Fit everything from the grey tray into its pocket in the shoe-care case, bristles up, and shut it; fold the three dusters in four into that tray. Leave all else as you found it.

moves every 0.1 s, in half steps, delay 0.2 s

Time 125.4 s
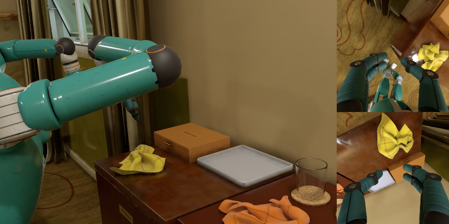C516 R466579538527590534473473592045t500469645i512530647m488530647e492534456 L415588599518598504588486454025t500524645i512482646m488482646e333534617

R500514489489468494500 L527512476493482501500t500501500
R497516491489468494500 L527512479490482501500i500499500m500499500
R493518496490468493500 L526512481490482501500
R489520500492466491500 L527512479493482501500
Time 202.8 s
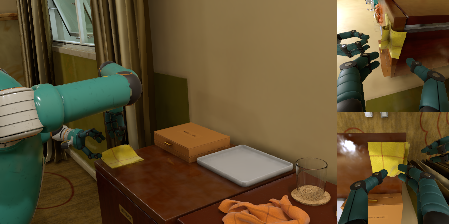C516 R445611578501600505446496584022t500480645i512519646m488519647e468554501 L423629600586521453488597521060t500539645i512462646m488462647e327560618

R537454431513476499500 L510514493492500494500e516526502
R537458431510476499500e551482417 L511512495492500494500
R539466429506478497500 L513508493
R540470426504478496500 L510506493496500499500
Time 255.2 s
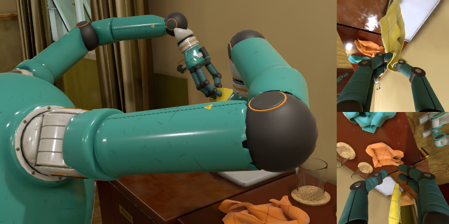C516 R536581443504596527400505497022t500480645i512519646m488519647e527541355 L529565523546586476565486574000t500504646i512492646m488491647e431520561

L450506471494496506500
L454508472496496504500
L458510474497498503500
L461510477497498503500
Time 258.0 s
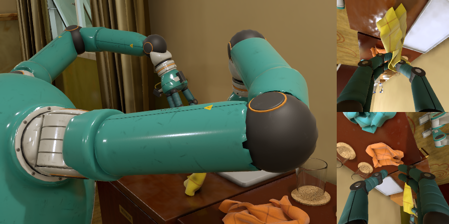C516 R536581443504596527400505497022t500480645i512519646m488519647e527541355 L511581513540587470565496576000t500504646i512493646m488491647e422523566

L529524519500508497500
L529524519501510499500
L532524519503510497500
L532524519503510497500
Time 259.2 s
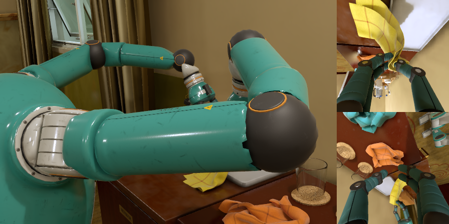C516 R536581443504596527400505497022t500480645i512519646m488519647e527541355 L532593526541586468577487563000t500504646i512493646m488491647e436536563

L536508523504504493500e520512489
L538502522506502492500
L536502520506502492500
L538500522507502490500
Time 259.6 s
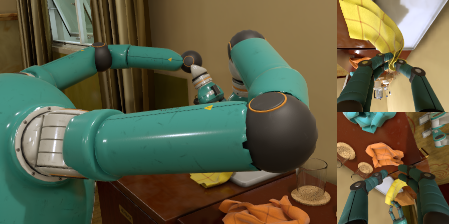C516 R536581443504596527400505497022t500480645i512519646m488519647e527541355 L540594531544585470578480560000t500504646i512493646m488491647e441538561

L538500522507502490500
L536498523507502493500
L535498522507502493500
L536498520506502492500
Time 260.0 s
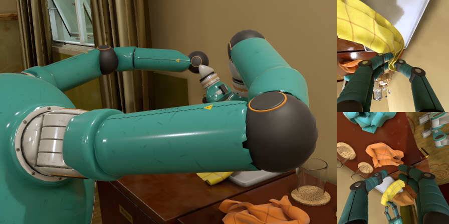C516 R536581443504596527400505497022t500480645i512519646m488519647e527541355 L548595536549583474577472557000t500504646i512493646m488491647e445540558

L536500520506502492500
L532500519506502492500
L522500515504500493500
L514498509503500494500
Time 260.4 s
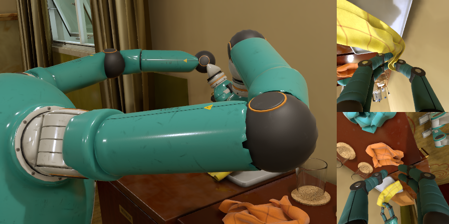C516 R536581443504596527400505497022t500480645i512519646m488519647e527541355 L556594540553581476577466554000t500504646i512493646m488491647e451543554

hold
hold
hold
hold
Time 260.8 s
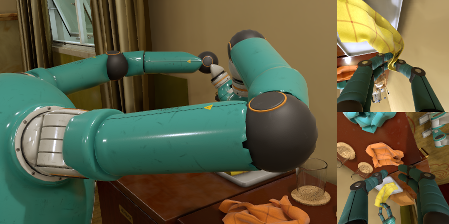C516 R536581443504596527400505497022t500480645i512519646m488519647e527541355 L560594543556580478576462553000t500504646i512493646m488491647e452544553

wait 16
L504502501
L507502502500502500500
L511504503501504499500
L517506506503506497500
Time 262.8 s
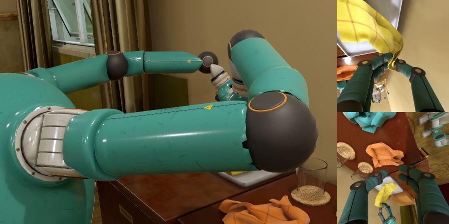C516 R536581443504596527400505497022t500480645i512519646m488519647e527541355 L560594543556580478576462553000t500504646i512493646m488491647e453545552

L518512505504506496500
L517516506504506496500
L515522507503508494500
L513526507503508494500
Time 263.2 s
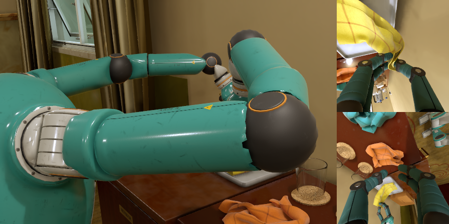C516 R536581443504596527400505497022t500480645i512519646m488519647e527541355 L563596544556579477577460550000t500504646i512493646m488491647e456547549

L507528504503506494500
L503526503503506494500
L496524499501506496500
L486524494501506499500
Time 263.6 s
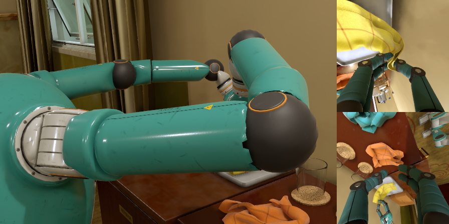C516 R536581443504596527400505497022t500480645i512519646m488519647e527541355 L566601545558578476578456545000t500504646i512493646m488491647e458552547

L479522493501506499500
L476520490501504499500
L473518487
L471516487500502500500
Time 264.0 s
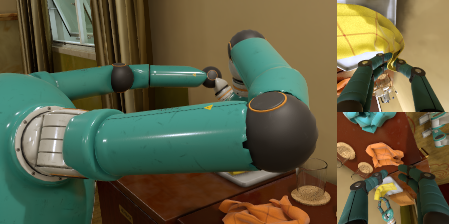C516 R536581443504596527400505497022t500480645i512519646m488519647e527541355 L564605544558577474579454541000t500504646i512493646m488491647e455554550

L472514488
L473512490500502500500
L480508491
L489506494
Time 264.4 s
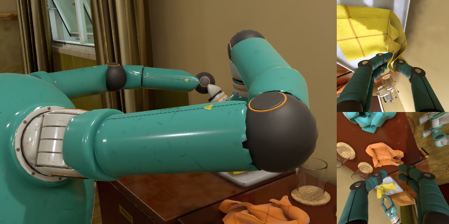C516 R536581443504596527400505497022t500480645i512519646m488519647e527541355 L557609541558577474579453539000t500504646i512493646m488491647e449554556

L494504497499502501500
hold
hold
hold
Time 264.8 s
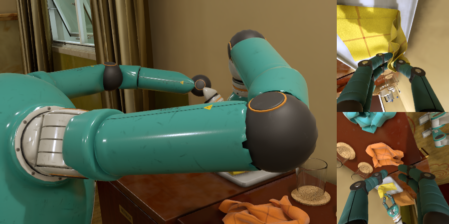C516 R536581443504596527400505497022t500480645i512519646m488519647e527541355 L554611540558577473580453539000t500504646i512493646m488491647e447554558

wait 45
L497502500
L493504498
L486510494501502499500
L480512491
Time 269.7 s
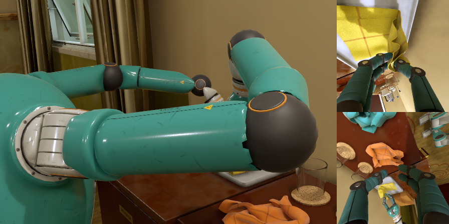C516 R536581443504596527400505497022t500480645i512519646m488519647e527541355 L554611540558577472580454539000t500504646i512493646m488491647e447554558

L476516490500502500500
L475516491500502500500
L476518490499504499500
L476516493
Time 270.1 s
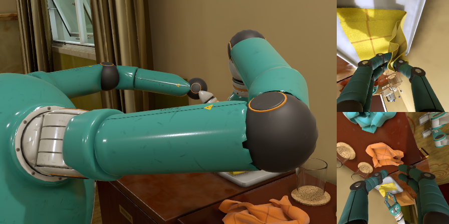C516 R536581443504596527400505497022t500480645i512519646m488519647e527541355 L550613538558577472580453538000t500504646i512493646m488491647e443554560

L478518491500502500500
L480516491500502500500
L482518493500504500500
L482518493
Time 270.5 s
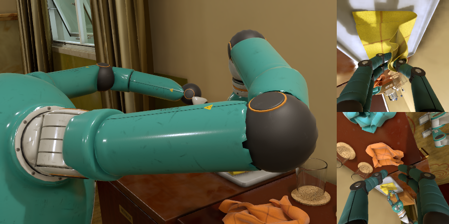C516 R536581443504596527400505497022t500480645i512519646m488519647e527541355 L545617536558576471580453536000t500504646i512493646m488491647e440555563

L483518494
L486516494
L490510496
L494506497
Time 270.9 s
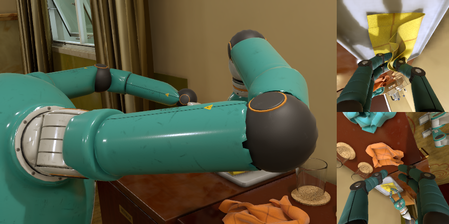C516 R536581443504596527400505497022t500480645i512519646m488519647e527541355 L541621534557576470581453535000t500504646i512493646m488491647e437556564

hold
L499502499
hold
hold
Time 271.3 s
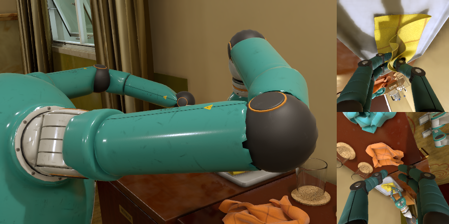C516 R536581443504596527400505497022t500480645i512519646m488519647e527541355 L540622534557576470581453535000t500504646i512493646m488491647e436556565

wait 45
L500500500503502497500
L500500500504502493500
L500500503506500489500
L500500503507500485500e490490507
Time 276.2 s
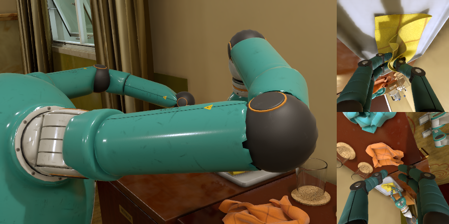C516 R536581443504596527400505497022t500480645i512519646m488519647e527541355 L540623534558576470581452534000t500504646i512492646m488491647e436556565

L500500503507500482500
L500500500507500482500
L501500501507500482500
L501500501507500482500
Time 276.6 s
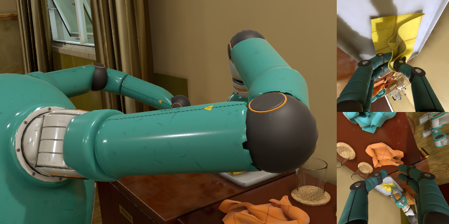C516 R536581443504596527400505497022t500480645i512519646m488519647e527541355 L540622534565571474575442531000t500504646i512492646m488491647e434554566

L500500500506500486500
L499500499503502492500
hold
L500500500500500497500
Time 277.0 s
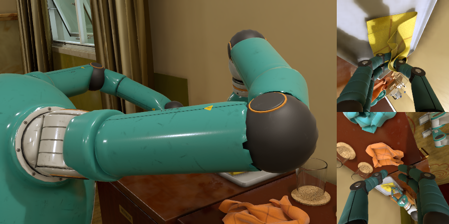C516 R536581443504596527400505497022t500480645i512519646m488519647e527541355 L540622534574564477568432528000t500504646i512492646m488491647e432555567

hold
hold
hold
hold
